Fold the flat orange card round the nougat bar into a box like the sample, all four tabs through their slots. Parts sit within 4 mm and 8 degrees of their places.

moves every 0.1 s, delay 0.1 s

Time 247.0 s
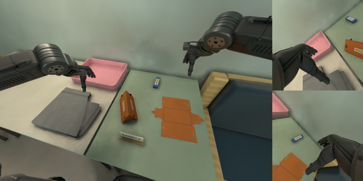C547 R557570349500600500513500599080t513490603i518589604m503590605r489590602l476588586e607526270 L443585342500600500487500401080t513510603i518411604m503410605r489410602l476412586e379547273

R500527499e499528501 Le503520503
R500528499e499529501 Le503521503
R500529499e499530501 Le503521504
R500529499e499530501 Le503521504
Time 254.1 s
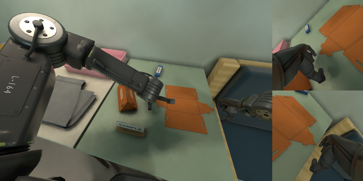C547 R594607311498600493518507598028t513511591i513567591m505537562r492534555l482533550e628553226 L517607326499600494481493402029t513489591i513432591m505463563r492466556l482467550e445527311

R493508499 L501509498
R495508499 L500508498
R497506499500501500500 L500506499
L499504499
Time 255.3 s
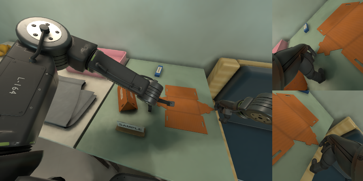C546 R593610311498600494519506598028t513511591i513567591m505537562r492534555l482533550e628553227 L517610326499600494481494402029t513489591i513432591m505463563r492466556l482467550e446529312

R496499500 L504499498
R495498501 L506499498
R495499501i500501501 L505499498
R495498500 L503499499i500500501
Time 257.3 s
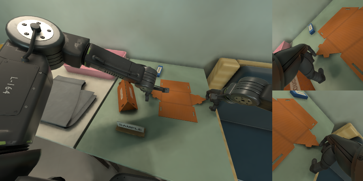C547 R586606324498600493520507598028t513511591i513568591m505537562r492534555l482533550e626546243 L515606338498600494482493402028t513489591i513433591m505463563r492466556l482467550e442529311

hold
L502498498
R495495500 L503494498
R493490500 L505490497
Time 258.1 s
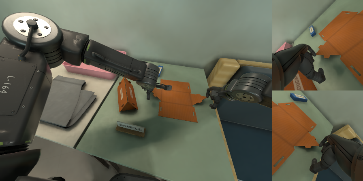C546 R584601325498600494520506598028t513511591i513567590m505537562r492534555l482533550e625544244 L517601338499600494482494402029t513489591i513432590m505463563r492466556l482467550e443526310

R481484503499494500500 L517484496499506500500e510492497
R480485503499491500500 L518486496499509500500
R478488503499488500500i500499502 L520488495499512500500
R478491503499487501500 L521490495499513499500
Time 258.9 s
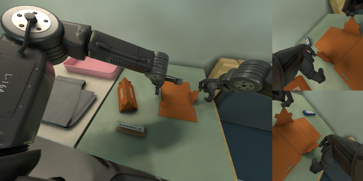C546 R572593328491599494498506600027t513511591i513566590m505537562r492534555l482533550e624541249 L529593336506599491461494408028t513489591i513433590m505463563r492466556l482467550e446525310

R482512504498487521500i500503503e501508500 L517512497490513481500
R484517504497488523500 L515518498489512480500
R486523504496490523500i499503503 L513524499488510480500i499499504e484537509
R489528504496494522500 L511529499488507481500i498499504e488538508
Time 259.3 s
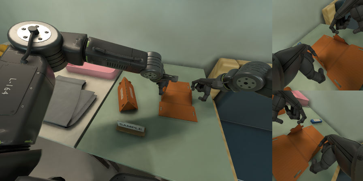C546 R567597329473596489485507599029t513511591i513568593m505537562r492534555l482533550e624544249 L534596336521596481450494414029t513489591i513432593m505463563r492466556l482467550e440534313

R489522504498497516500i499501501 L510523498491504486500
R490520500 L508521496495502491500
R490520500i499500500 L507520496i500499499
R491520500i500500499 L507520497
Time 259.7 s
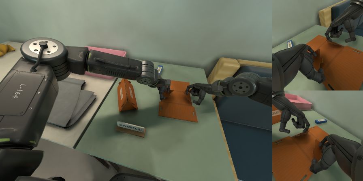C547 R563604330460591487481506598029t513511591i512569593m505537562r492534555l482533550e624548250 L538604334532591473446494416029t513489591i513432593m505463563r492466556l482467550e439542314

R493518501i500499499 L506518498
R495515500i500500499 L504515499i500500499
R497510500i500500499 L502510499i500500499
R498506499500500500500 L500507499i500500499
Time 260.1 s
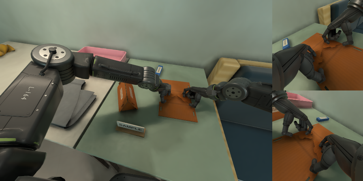C547 R562608330460591487481506598028t513511591i513568591m505537562r492534555l482533550e623549251 L539608334533590473446494416028t513489591i513433591m505463563r492466556l482467550e441545315

R498505499
Ri500500501
hold
R499502499 L499503498i499499502
R499499498 L499499498
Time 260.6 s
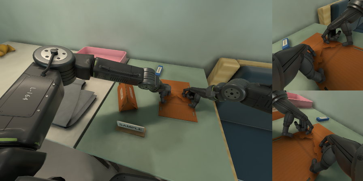C546 R562608330459591488481505598028t513511591i513567590m505537562r492534555l482533550e623549252 L540608335533591473446495416028t513489591i513433590m505463563r492466556l482467550e441546315

R500495498i499500502 L498495499
R502489498 L496490499i499499503
R505484497 L493485500e495488498
R508481497 L490481501
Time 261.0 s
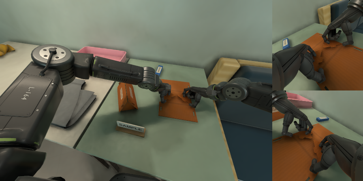C547 R562606330460591487481506598028t513511591i513568592m505537562r492534555l482533550e624549250 L539606334532591473446494416029t513489591i513432593m505463563r492466556l482467550e440544314

R511480496 L486480501
R515482496 L483482502
R517485496 L481485502i500501499
R519488496 L480488503
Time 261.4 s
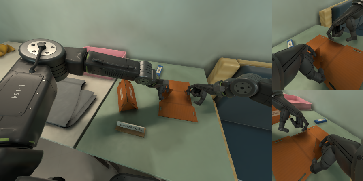C547 R567601329460590487481506598028t513511591i513568592m505537562r492534555l482533550e625548247 L534601335533591473446494416029t513489591i513432593m505463563r492466556l482467550e435541313

R519489496 L479489503
R519490495 L479491503i500500499
R519491495 L479491503
R518492495 L480492503
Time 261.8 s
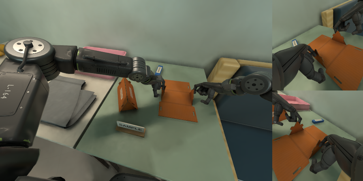C547 R573598328460590487481506598028t513511591i513568592m505537562r492534555l482533550e626549243 L528598336533591473446494416029t513489591i513433591m505463563r492466556l482467550e429539312

R517493496 L482493502
L487496501
R506498498
L496499500
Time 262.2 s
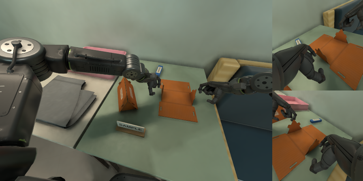C547 R577596327459590487481506598028t513511591i513568592m505537562r492534555l482533550e627549240 L524596337533590473446494416029t513489591i513432591m505463563r492466556l482467550e425539311

hold
hold
R499499499
R500497499 L499499499
R502486500502497498500 L498497499502505501500e500495499
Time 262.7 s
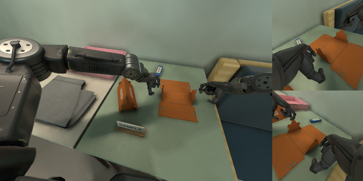C547 R577597327460590487481506598028t513511591i513568592m505537562r492534555l482533550e627549240 L524596337532591472446494416029t513489591i513432591m505463563r492466556l482467550e425539311

R502473503504493496500 L497493499505511502500
R497463514508488493500e495485515 L495490499507516502500
R487460528510484491500 L493487499508518503500
R476469543513482489500 L490485499508519503500
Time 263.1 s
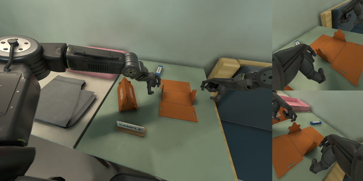C547 R577588330466593489472501596028t513511591i513568592m505537562r492534555l482533550e626546243 L522594337527593474435497424029t513489591i513432591m505463563r492466556l482467550e424538310

R466480553513481488500 L488484498508519503500
R460490559514480488500 L484484495508519503500
R457495561514480488500 L482483492508519502500
R456498562515480488500e460495563 L478484489508519503500
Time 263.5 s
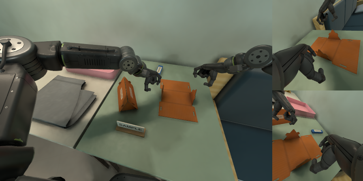C547 R569583345478597494455495589028t513511591i513568592m505537562r492534555l482533550e618541261 L519590336520595477423500436029t513489591i513432591m505463563r492466556l482467550e421538309

R455499562515480488500e455498561 L476485487508519503500
R455500562515480488500e450501558 L475488485508520503500
R456500562515480488500 L475490485508519503500
R456500562515480488500 L477492485508519503500
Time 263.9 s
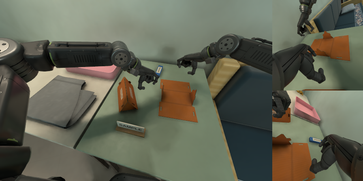C547 R557583364490599505436490576028t513511591i513568592m505537562r492534555l482533550e604541279 L512586333513598482412503453029t513489591i513432591m505463563r492466556l482467550e414539306

R457502562515480488500 L479493485508519503500
R458509559515480488500 L481495486508520503500
R461520554515480488500 L483496487508520503500
R469533541515480488500 L486497488507519503500
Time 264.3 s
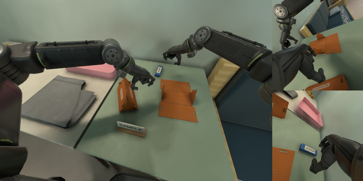C547 R544583384500598519419489558028t513511591i513568592m505537562r492534555l482533550e582546294 L505584329507599489404503473029t513489591i513432591m505463563r492466556l482467550e409540303

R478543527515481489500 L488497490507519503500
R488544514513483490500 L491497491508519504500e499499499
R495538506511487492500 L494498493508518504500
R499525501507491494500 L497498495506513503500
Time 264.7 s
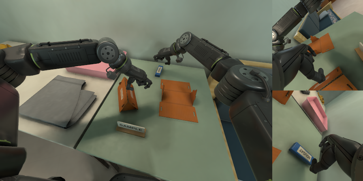C547 R538595394505594533408492539028t513511591i513568592m505537562r492534555l482533550e569555299 L502583326502600497400502493029t513489591i513432591m505463563r492466556l482467550e408540302

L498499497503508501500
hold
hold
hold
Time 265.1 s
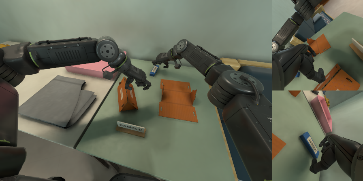C547 R538600394507592537406494533028t513511591i513568592m505537562r492534555l482533550e568557299 L501583326500600500400500502029t513489591i513432591m505463563r492466556l482467550e408540303

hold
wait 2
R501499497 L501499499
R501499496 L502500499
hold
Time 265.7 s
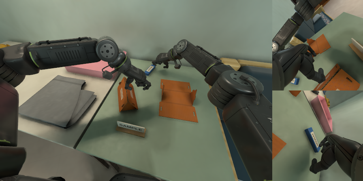C547 R538600394507592538406494533028t513511591i513568592m505537562r492534555l482533550e569557299 L501583326500600500400500502029t513489591i513432591m505463563r492466556l482467550e408540303

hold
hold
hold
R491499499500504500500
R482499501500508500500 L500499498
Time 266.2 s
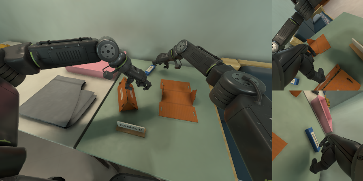C547 R538600394507592537406494534028t513511591i513568592m505537562r492534555l482533550e569557299 L501583326500600500400500502029t513489591i513432591m505463563r492466556l482467550e408540303

R470499503500511500500e484494503
R464499504500512501500e477493505
R465499504500512500500
R471499504501512500500
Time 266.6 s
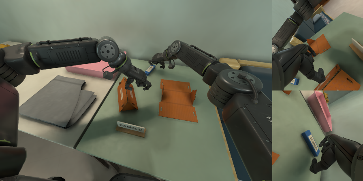C547 R528600396512593536411494545028t513511591i513568592m505537562r492534555l482533550e564555300 L501583326500600500400500502029t513489591i513432591m505463563r492466556l482467550e408540303

R481499502
hold
hold
hold
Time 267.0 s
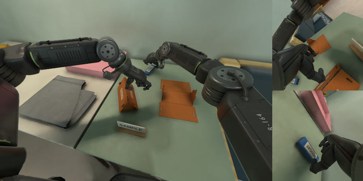C547 R524600397514592535414494551028t513511591i513568592m505537562r492534555l482533550e561554300 L501583326500600500400500502029t513489591i513432591m505463563r492466556l482467550e408540303

hold
hold
R500504498
R500509498
R500516499
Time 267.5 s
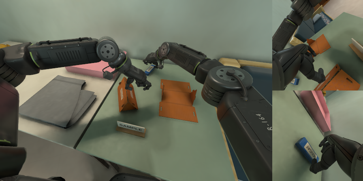C547 R523602397514592536414494551028t513511591i513568592m505537562r492534555l482533550e561554300 L501583326500600500400500502029t513489591i513432591m505463563r492466556l482467550e408540303

R500519499t500502500i500498500
R500518499t500503500i500497499
R500514498500501500500t500502500i500498500
R500509497t500503500i500497499
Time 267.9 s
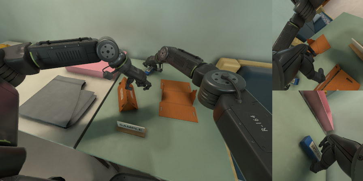C547 R523607397514592535414494551025t513513591i513565592m505537562r492534555l482533550e559558300 L501583326500600500400500502029t513489591i513432591m505463563r492466556l482467550e408540303

R500505497t501500500i500501500
Ri500501500
Rt500501500i500497500
Rt500507500i501491500
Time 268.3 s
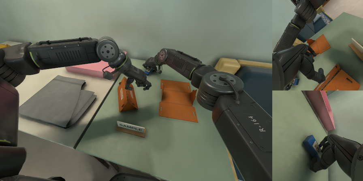C547 R523608397515592535415494552024t514514591i513565592m505537562r492534555l482533550e559559300 L501583326500600500400500502029t513489591i513432591m505463563r492466556l482467550e408540303

Ri501495500
Rt500503499i500498499m500500499r500500499l500500499
Rt501505498i501496498m500500497r500500497l500500498
Rt501506498i501492497l501500498
